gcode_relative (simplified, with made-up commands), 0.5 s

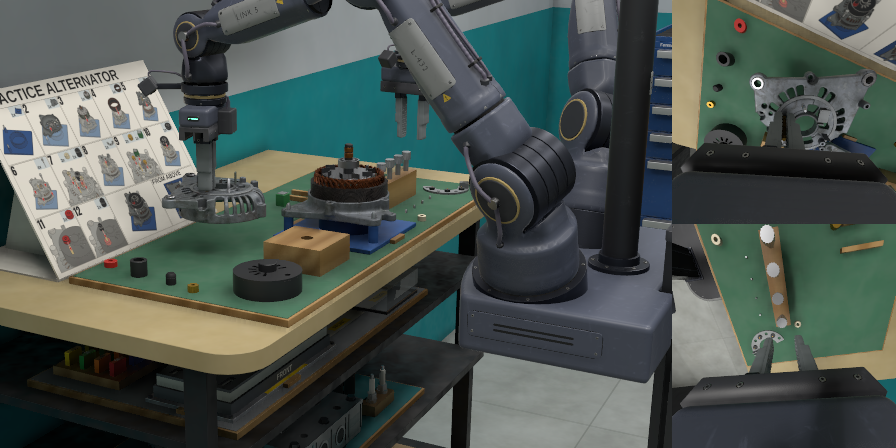R 434 -277 130, 0 0 -100, 100 -6 0, 30. L 555 219 129, 0 1 -100, 28 -96 -1, 5. Base. Camera -387 1596 547, 44 -85 -28, -89 -46 1

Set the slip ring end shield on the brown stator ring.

T1 G91 G1 X0.0 Y-0.4 Z-0.1
T2 G91 G1 X-59.6 Y-72.3 Z63.4 A0.0 B0.0 C26.3 S0.5
